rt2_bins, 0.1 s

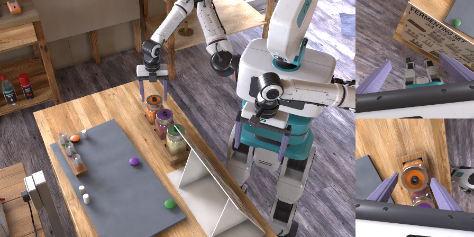R 122 -523 151, 0 0 -100, -46 89 0, 86. L 440 18 375, 0 0 -100, 0 -100 0, 128. Base. Camera 1362 165 1374, -66 -30 -69, -41 91 -1

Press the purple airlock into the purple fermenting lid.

0 130 127 137 127 129 133 84 128 128 128 128 128 128 0 128 128 128
